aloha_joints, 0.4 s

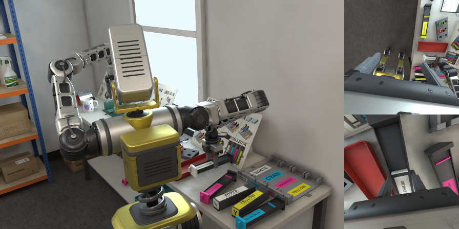R joints -9 92 -27 113 -104 56 -69, 287 -432 62, 0 0 -100, -99 -11 0, 46. L joints 130 1 -99 69 -50 98 -112, 400 -51 471, 0 0 -100, 0 -100 0, 110. Torso joints 465. Base. Camera -989 302 901, 86 -36 -36, -41 -91 -6
[2.276, 0.012, -1.723, 1.204, -0.864, 1.703, -1.957, 1.00, -0.163, 1.606, -0.474, 1.973, -1.822, 0.977, -1.210, 0.42, 0.465, 0.000, 0.000, 0.000]

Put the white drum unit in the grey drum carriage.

[2.276, 0.013, -1.723, 1.206, -0.864, 1.702, -1.956, 1.00, 0.039, 2.016, -0.547, 2.128, -1.408, 0.932, -1.317, 0.32, 0.465, 0.000, 0.000, 0.000]
